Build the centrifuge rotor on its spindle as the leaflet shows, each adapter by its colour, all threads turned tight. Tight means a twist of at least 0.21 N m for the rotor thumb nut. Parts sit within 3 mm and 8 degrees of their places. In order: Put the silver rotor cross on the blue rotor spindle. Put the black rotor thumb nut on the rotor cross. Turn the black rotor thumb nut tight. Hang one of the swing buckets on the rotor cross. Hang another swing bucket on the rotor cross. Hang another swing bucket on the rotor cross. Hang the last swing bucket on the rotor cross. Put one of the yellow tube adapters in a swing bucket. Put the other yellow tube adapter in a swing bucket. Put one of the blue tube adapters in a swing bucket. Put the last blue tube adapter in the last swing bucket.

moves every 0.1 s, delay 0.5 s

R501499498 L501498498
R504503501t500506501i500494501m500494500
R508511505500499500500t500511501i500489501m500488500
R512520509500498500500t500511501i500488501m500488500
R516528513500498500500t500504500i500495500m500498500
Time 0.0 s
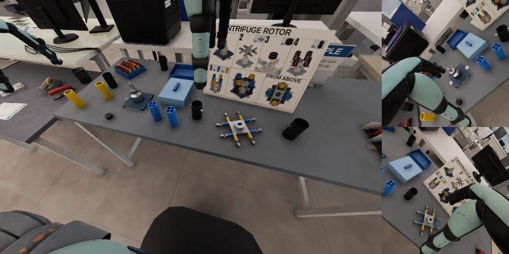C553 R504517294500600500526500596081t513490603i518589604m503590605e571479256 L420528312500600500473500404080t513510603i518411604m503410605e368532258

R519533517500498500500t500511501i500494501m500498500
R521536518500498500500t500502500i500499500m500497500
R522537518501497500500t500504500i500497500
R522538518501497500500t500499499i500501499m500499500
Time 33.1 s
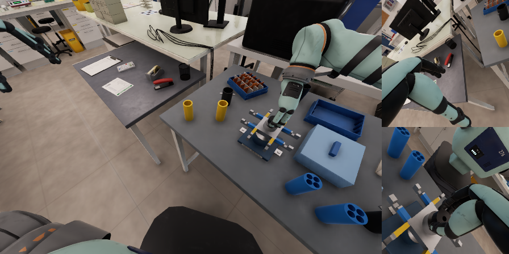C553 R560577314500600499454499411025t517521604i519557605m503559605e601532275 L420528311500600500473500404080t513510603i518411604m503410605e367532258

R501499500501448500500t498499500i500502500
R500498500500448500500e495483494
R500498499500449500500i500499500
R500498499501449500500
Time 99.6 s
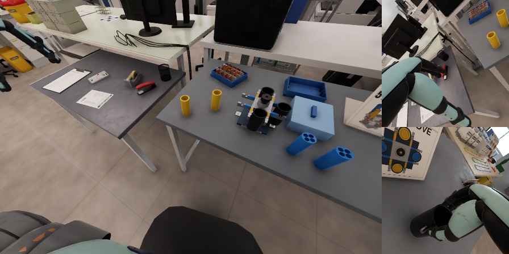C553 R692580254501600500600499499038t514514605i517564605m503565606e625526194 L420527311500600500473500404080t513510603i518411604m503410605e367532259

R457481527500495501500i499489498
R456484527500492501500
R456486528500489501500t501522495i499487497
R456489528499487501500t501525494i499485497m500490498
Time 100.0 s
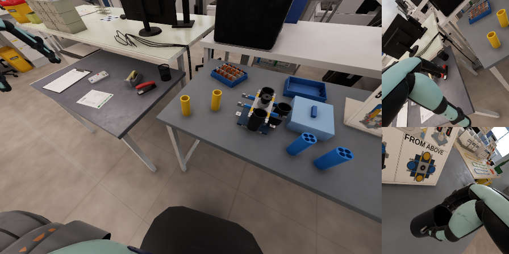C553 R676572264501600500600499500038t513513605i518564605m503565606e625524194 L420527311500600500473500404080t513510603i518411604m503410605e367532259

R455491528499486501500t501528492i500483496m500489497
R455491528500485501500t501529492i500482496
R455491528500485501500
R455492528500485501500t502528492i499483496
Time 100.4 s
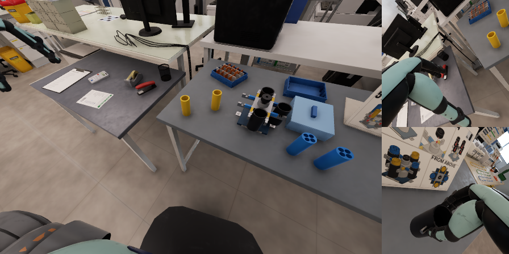C553 R658565277501600501599499511039t513513605i518564605m503565606e625523199 L420527311500600500473500404080t513510603i518411604m503410605e367532259

R455492528500485500500t502527493i499484496
R456491528500485500500t502525494i499485497e498490527
R456491528501485501500t502524494m501490497e495488529
R456491527501485501500t502523495i499486498m501491498
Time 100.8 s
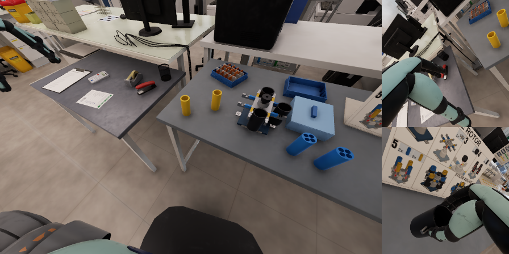C553 R638562289501600500595499532038t513514605i518564605m503565606e626520207 L420527311500600500473500404080t513510603i518411604m503410605e367532258

R456491527500485501500t502522495i499487498
R456491527500485501500
R456491528500485500500t501520496i500488498m500492498
R456491528501485500500
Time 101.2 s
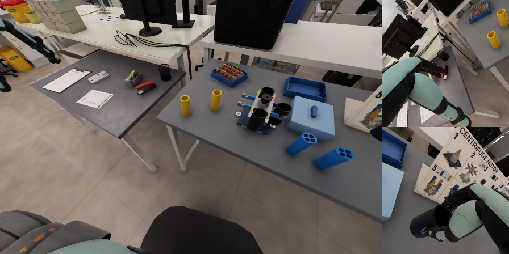C554 R616558304501600500583499555038t513513605i518564605m503565606e625516219 L420527311500600500473500404080t513510603i518411604m503410605e367532258

R456492527501485501500t501519496
R457491527501485501500m501492498
R457491528501485501500t501521496
R456491528500485501500t501523495i499486497m501491498
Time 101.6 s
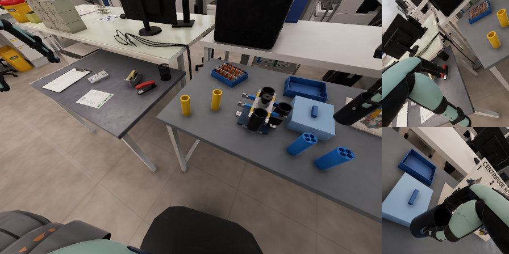C554 R597555316501600500569500573039t513513605i518564606m503565606e621512234 L420527311500600500473500404080t513510603i518411604m503410605e367532258

R456492527501485500500t501524494i499485496m500490497
R457491527501485500500t501525494
R457494527501485501500
R457499527501485501500t502527493i499484497
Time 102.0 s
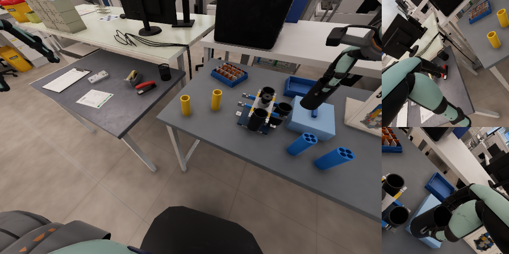C554 R580552328500600500553500585039t513513605i518564606m503565606e614510249 L420527311500600500473500404080t513510603i518411604m503410605e367532258

R464510523501487500500t502529492i499483496m501489497
R475524517501491500500
R486530509501495501500t502528492
R495526503
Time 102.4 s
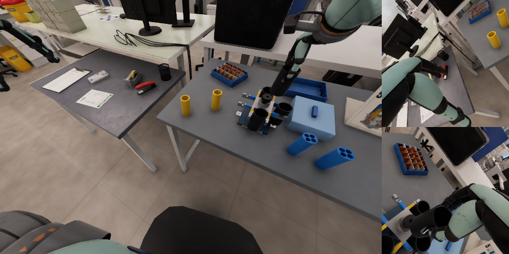C554 R560549340500600499533500595038t513513605i518564605m503564606e604509263 L420527311500600500473500404080t513510603i518411604m503410605e367532258

R500516500501499501500t502526493i499484496m500490497
hold
R501500498t501524494i500485497
Ri500486497m501491498
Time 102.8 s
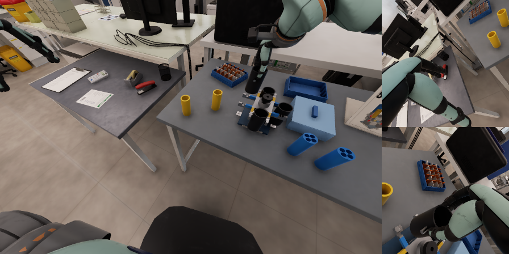C554 R548558348501600499519500598038t513513605i518564605m503565606e597515272 L420527311500600500473500404080t513510603i518411604m503410605e368532258

Rt501523495
Ri499487497
R502498499
R503498498
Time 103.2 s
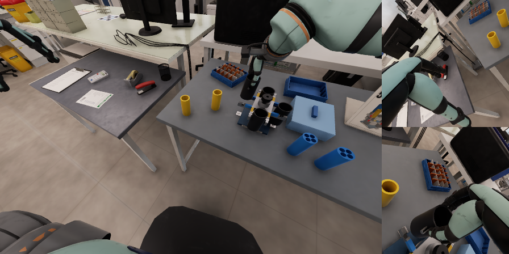C554 R547563349500600500518500598038t513513605i518564605m503564605e597517273 L420527311500600500473500404080t513510603i518411604m503410605e367532258

hold
Rt501525494i500486497
hold
Rt502526493i500485497m500490497
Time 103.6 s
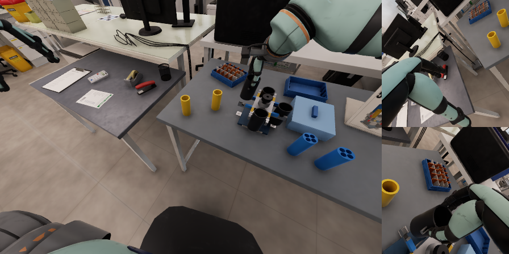C554 R548563349500600500518500598039t513513605i517564605m503565606e597517272 L420527311500600500473500404080t513510603i518411604m503410605e367532258

R501499499
R500500499500498498500
R499501499500497497500
R499504499500498498500
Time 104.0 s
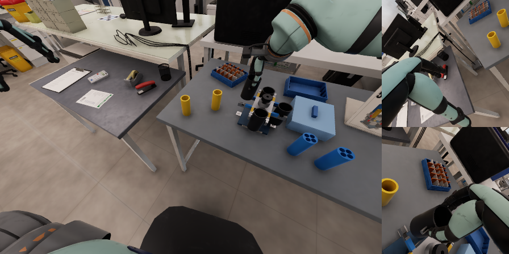C554 R548563348500600500518500598038t513513605i518564605m504565606e598517272 L420527311500600500473500404080t513510603i518411604m503410605e367532258

R500507499500499499500
R501510499t502525494i499485497
R501512498
R500516498
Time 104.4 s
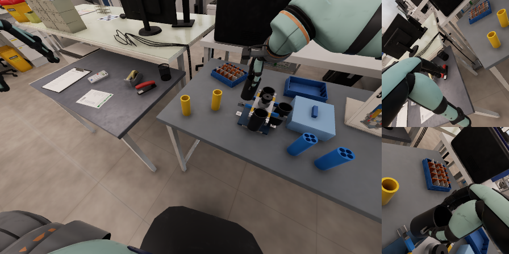C554 R548564349502600500515500599038t513514604i518564605m503565606e597517273 L420527311500600500473500404080t513510603i518411604m503410605e367532258

R500521499t501523494i499486497
R501522499
R501520498t501523495m501491498
R501515498
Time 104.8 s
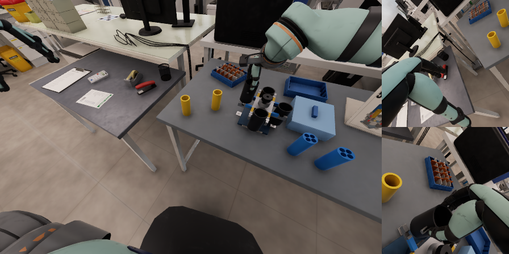C554 R548569349503600500514500599038t513514605i518564605m503565606e597519273 L420527311500600500473500404080t513510603i518411604m503410605e367532258

R501510499t501525494i499485497m501490498
R500504499
hold
hold
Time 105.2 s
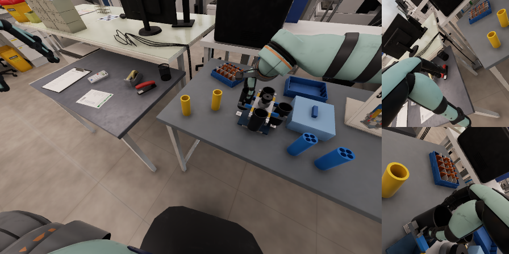C554 R548579349503600500515500599038t513513604i518564605m503565606e598524275 L420527311500600500473500404080t513510603i518411604m503410605e367532258

Rt501521496i500487498m500492498
Rt500509499i500495499m500496499
R501498498t500499500i500501500m500501500
Rt500499500
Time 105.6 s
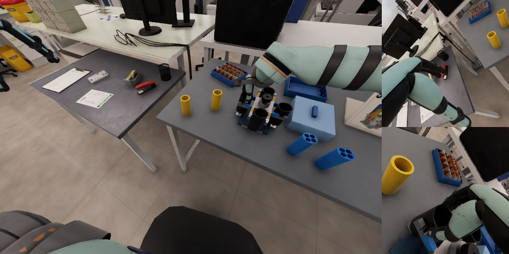C554 R548582349503600500515499599038t513513604i517564605m503565606e598526275 L420527311500600500473500404080t513510603i518411604m503410605e368532258

Rt500499500i500502500m500502500
Rt500498500i500502500m500502500
Rt500495500i500504500m500505500
Rt500493500i500507500m500506500
Rt500496500i500505500
Ri500502500m500502500
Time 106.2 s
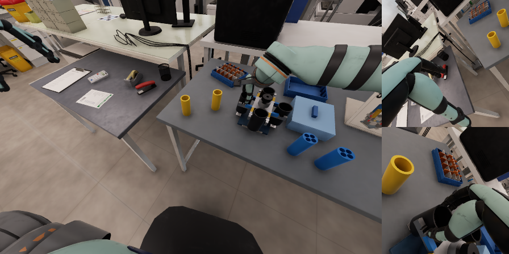C554 R548582349503600500515500599044t513511605i518567605m503567606e598526275 L420527311500600500473500404080t513510603i518411604m503410605e368532258

R500496499
R498489500
R492484503
R482483507500500501500m500500499
R473485511
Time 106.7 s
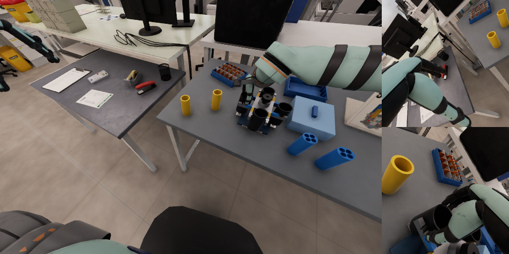C554 R548582349503600500515500599054t513506605i518573605m503573606e598526275 L420527311500600500473500404080t513510603i518411604m503410605e368532258

R466491514500500501500
R463496515501500502500
R466500514
R473504511
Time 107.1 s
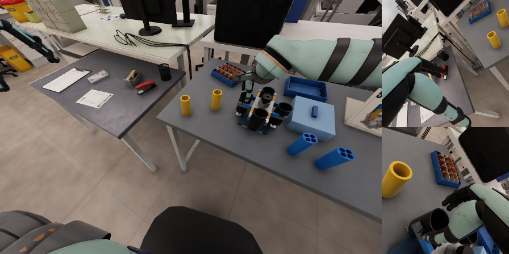C554 R545577350503600500515500599054t513506605i518572605m503573606e594523277 L420527311500600500473500404080t513510603i518411604m503410605e367532258

R482507507501499501500
R490507503
R497504500
hold
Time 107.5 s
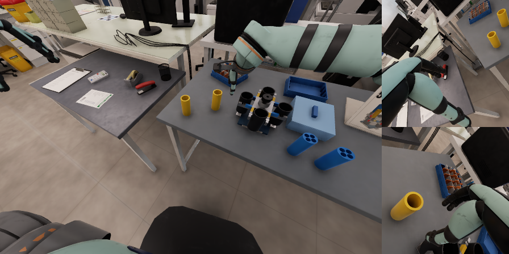C554 R528575358501600499515500599054t513506605i518572605m503572605e580524284 L420527311500600500473500404080t513510603i518411604m503410605e368532258

hold
hold
R500506499
R500514499t500502500i500497500m500497500
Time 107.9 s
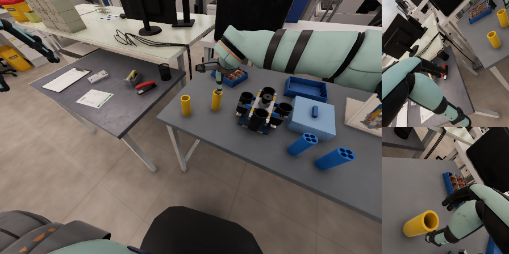C554 R522578360500600500514500599054t513506605i518572605m503573605e575526286 L420527311500600500473500404080t513510603i518411604m503410605e368532258

R500516499t500508500i500492500m500492500
R501514499t500512500i500488500m500488500
R501508499t499511500i500489500m500489500
Rt500509500i500495500m500495500
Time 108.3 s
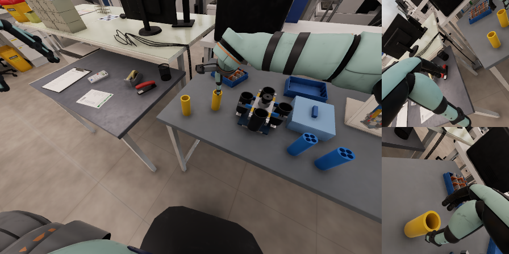C554 R522580360500600500514500599054t513506605i518572605m503572605e575527287 L420527311500600500473500404080t513510603i518411604m503410605e368532258

Rt500499500i500499500m500501500
Rt501513497i500491498m500497499
Rt502526492i499481495m501492498
Rt504536486i499475491m501488496
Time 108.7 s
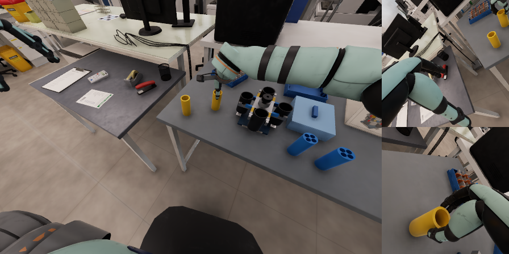C554 R522586360500600500514500599035t513515605i518562606m503562605e575530287 L420527311500600500473500404080t513510603i518411604m503410605e368532258

hold
Rt504535486i500473491m500486496
R501497498
R501489498t503532488i499475492m500488496
R502478499t503527491i495481494m501490497e500495499
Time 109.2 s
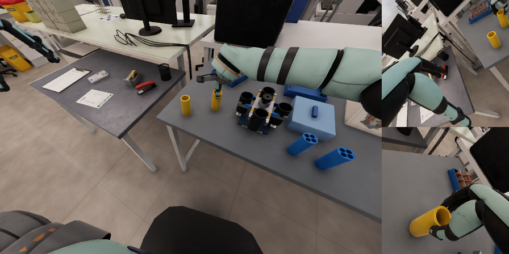C554 R522586360500600500514500599031t513517604i517561605m504561605e575530287 L420527311500600500473500404080t513510603i518411604m503410605e368532258

R504467498t503520495i495486496m501492498e501488497
R508459498t503513498i497490498m501495499
R514456497t503511498i498492498
R522457496t502508498i498494498m501497499
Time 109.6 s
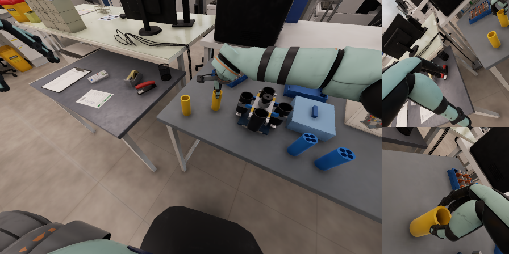C554 R522584360500600500514500599030t512517604i522559605m503561605e575529287 L420527311500600500473500404080t513510603i518411604m503410605e368532258

R530461495t501508499i499495499
R537468495t500512498i499492499m501496499
R543477494t501521495i499487497m500494498
R547485493t502531490i499480494m500490497
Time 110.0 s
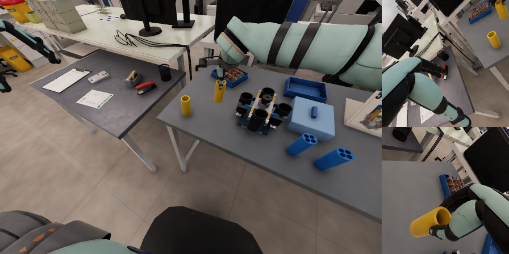C553 R526568360500600500514500599032t514516605i518560606m503560605e577522285 L420528311500600500473500404080t513510603i518411604m503410605e368532258

R549491493t502532489i499479493
R548495493m501489496
R544498494t501528491i500480494m501489497
R539501494t500525492i500482494m501490497
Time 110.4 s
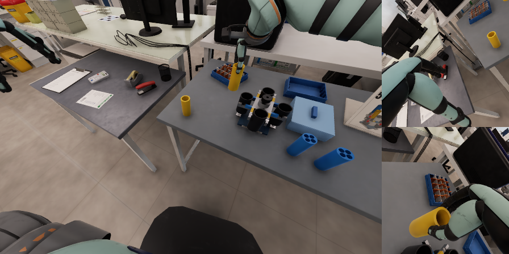C554 R541555358500600500514500599032t514515605i518560606m503560605e588515278 L420528311500600500473500404080t513510603i518411604m503410605e368532258

R528505495t500522494i500484495m501491497
R517508497t500518496i499487497m501493498
R508505498t500516496i499489497m501494498
Rt500515497i499490498
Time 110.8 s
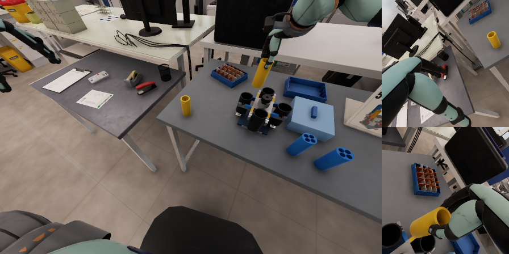C553 R562553356500600500514500599031t514517605i517560606m502560605e600516270 L420528311500600500473500404080t513510603i518411604m503410605e367532258

Rt500514497i499491498m501495499
Rt500517496i499489497m501494498
Rt501522495i499486497m501492498
Rt501524494i499485496m501491497
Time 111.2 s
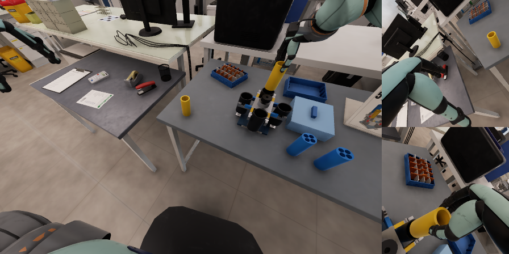C553 R570556355500600500514500599031t513516605i518559606m503560605e604518267 L420528311500600500473500404080t513510603i518411604m503410605e367532258

Rt502526493i499483495
Rt502525493i499484495
Rt501523494
Rt501522494i499485495
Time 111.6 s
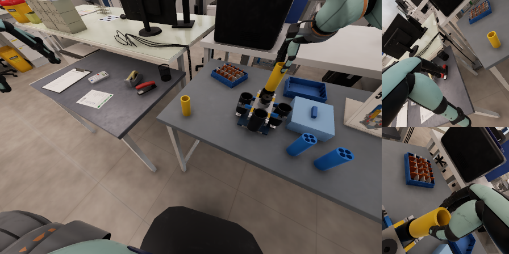C553 R570556355500600500514500599032t513516604i518559606m503560605e605518267 L420528311500600500473500404080t513510603i518411604m503410605e367532258

Ri499486496m500492497
Rt502521495i499487497m500492498
R500501499
R499505499501500500500
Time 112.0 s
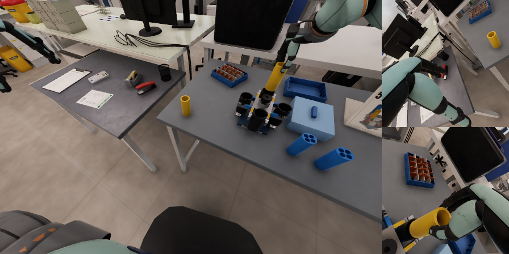C553 R570556355500600500514500599031t513516605i518559606m503560605e604518267 L420528311500600500473500404080t513510603i518411604m503410605e367532258

R499508499502500499500t501520495
R500509499t501519496i499488497m501493498
R500511499t501517496i499489497m501494498
R500515499t501516497e502512503
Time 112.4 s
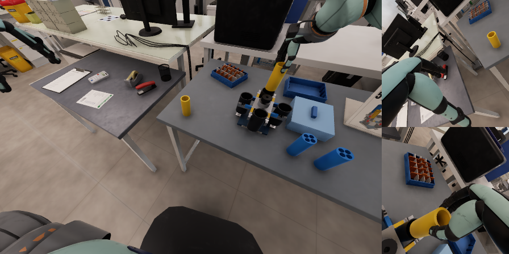C553 R570556355500600500514500599031t513516605i518559606m503560605e604518267 L420528311500600500473500404080t513510603i518411604m503410605e367532258

R500520498i499490497
R501524498
R501524499t501519496i500489497
R501521499t501522495i500487497m501493498
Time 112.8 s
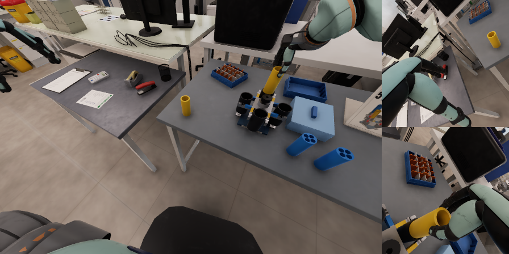C553 R570562355501600502514498599032t513515605i518559606m503560605e605520267 L420528311500600500473500404080t513510603i518411604m503410605e367532258

R500516498t501524494i500486496m501492497
R500512498
R500507499t502522494
Rt502521495
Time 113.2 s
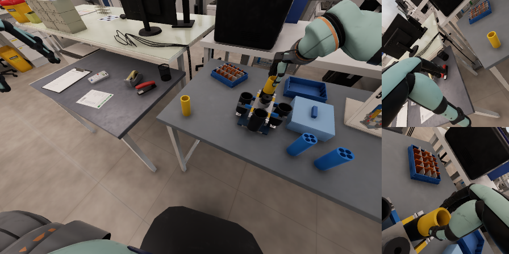C554 R570573355501600502514498599032t513515605i518559605m503560605e606526268 L420527311500600500473500404080t513510603i518411604m503410605e367532258

Rt502522495
R501500499t502523494
hold
Rt501512498i499493498m500496499
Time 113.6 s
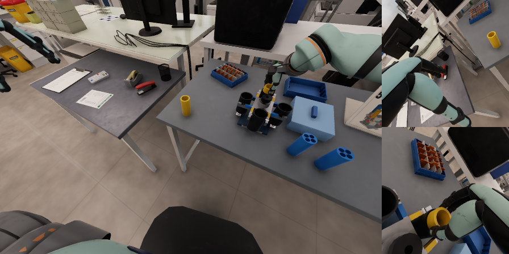C554 R570578355501600502514498599031t512515605i518559605m504560605e607528268 L420527311500600500473500404080t513510603i518411604m503410605e367532258

R501499499t500499500i500499500m500499500
R501498499i500501500m500501500
Rt500499500i500502500m500502500
Rt500499500i500503500m500503500
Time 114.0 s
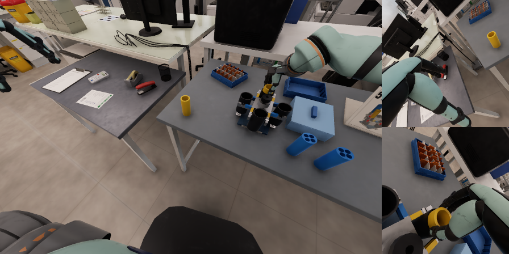C553 R570578355501600502514498599031t513515605i518558605m504560605e607529269 L420528311500600500473500404080t513510603i518411604m503410605e367532258

Rt500498500i500503500m500503500
Rt500494500i500508500m500507500
Rt500496500
Rt500498500i499506500
hold
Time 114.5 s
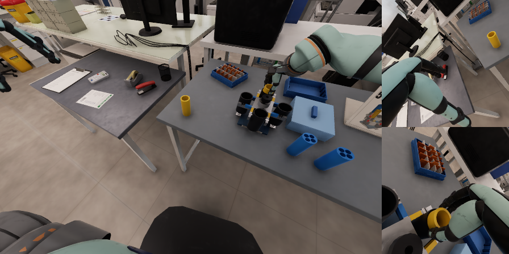C554 R570578355501600502514498599036t512513605i519560605m503561605e607528268 L420528311500600500473500404080t513510603i518411604m503410605e367532258

R499496498
R494488498t500501500
R486482498500498500500
R472481498500496500500
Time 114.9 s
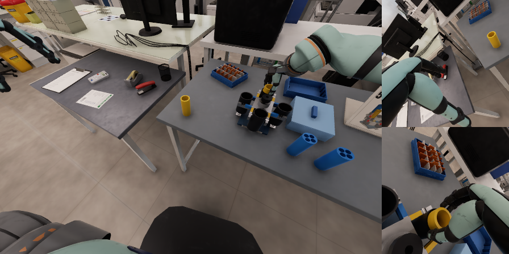C554 R570578355501600502514498599047t512508605i518568605m503568605e607528268 L420527311500600500473500404080t513510603i518411604m503410605e367532258

R459483498500495500500t500497500i500503500m500504500
R452488498500495500500
R450492498500494501500i500503500
R449494498499493501500
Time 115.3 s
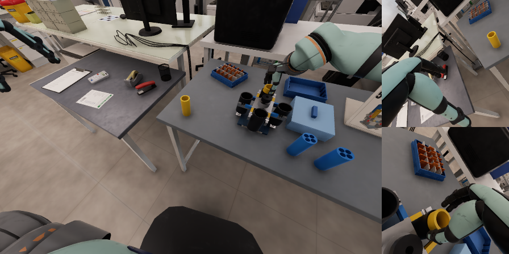C554 R566574355501600502513498599047t512509605i518569605m503569605e605526269 L420527311500600500473500404080t513510603i518411604m503410605e367532258

R449496497500493500500
R449498497500494500500
R449499497500494501500
R449501497500493501500
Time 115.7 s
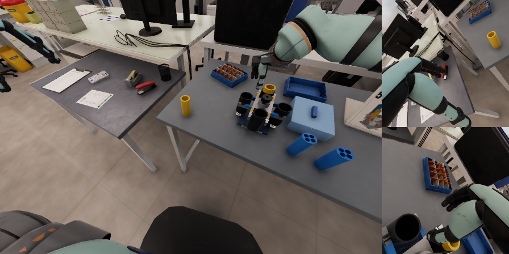C554 R546569355501600502504498600052t512507605i518572605m503572605e596523276 L420528311500600500473500404080t513510603i518411604m503410605e368532258

R449502497500493501500e464507514
R449504497500494501500e461508513
R451507497500494500500e462510510
R456511498501494500500
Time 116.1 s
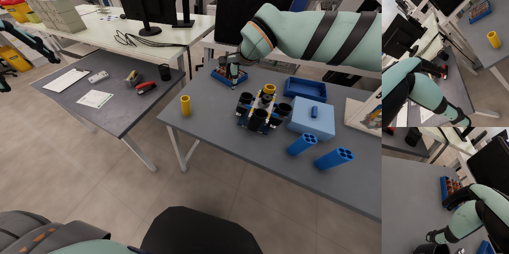C554 R523568354500600501495499600053t512507605i518572605m503573605e582521283 L420528311500600500473500404080t513510603i518411604m503410605e368532258

R464513498501495501500
R477515498
R490514498501499501500
R498507498
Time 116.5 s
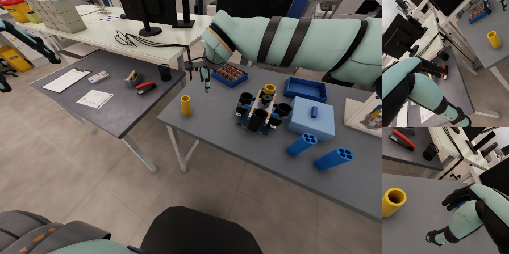C554 R500571354500600499485501599053t512507605i518572605m503573605e566524288 L420527311500600500473500404080t513510603i518411604m503410605e368532258

R500501498500499500500
hold
hold
R501506499
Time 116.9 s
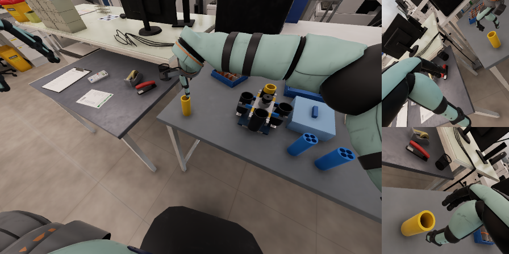C554 R489577353500600500480500598053t512507605i518572605m503573605e557529290 L420527311500600500473500404080t513510603i518411604m503410605e368532258

R501514499t500502500i500498500m500497500
R501516499t500508500i500492500m500492500
R501514499t500511500i500488500m500488500
R501507499t500511500i500488500m500489500
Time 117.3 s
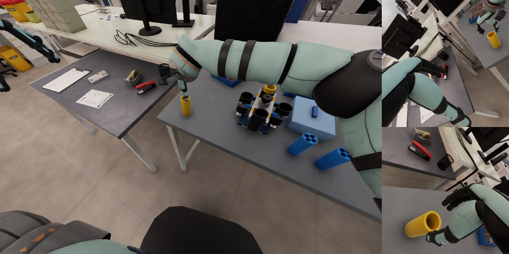C554 R489578353500600500479500598053t512507605i518572605m503573605e557529290 L420527311500600500473500404080t513510603i518411604m503410605e368532258

Rt501503500i500497500m500499500
Rt501515497i500491498m500496499
Rt503529491i499483495m500492497
Rt504536486i499477492m501488496
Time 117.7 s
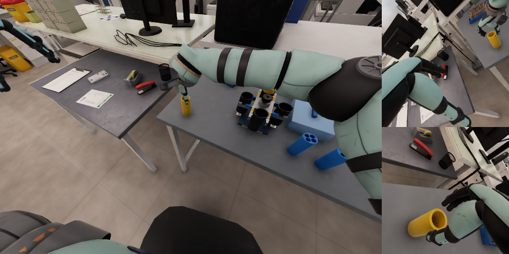C554 R489584353500600500479500598045t512510605i518568605m503568605e557533290 L420527311500600500473500404080t513510603i518411604m503410605e368532258

hold
Rt504535486i499474491m501486496
hold
R501497498t503531488i499477492m500487496
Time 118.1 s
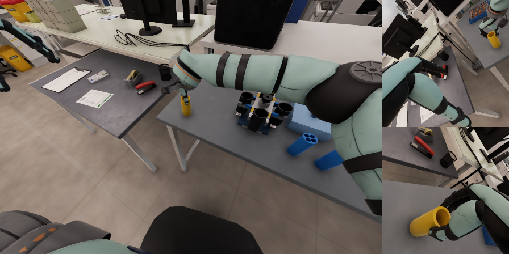C554 R489586354500600500479500598033t513517605i518562605m503562605e557533290 L420527311500600500473500404080t513510603i518411604m503410605e368532258

R505491497t502527490i500481494m501490497
R510483495t501522493i501485496m501492498
R519477491t500518495i501487497m501494498
R528474487t500516497i500489498m501494499
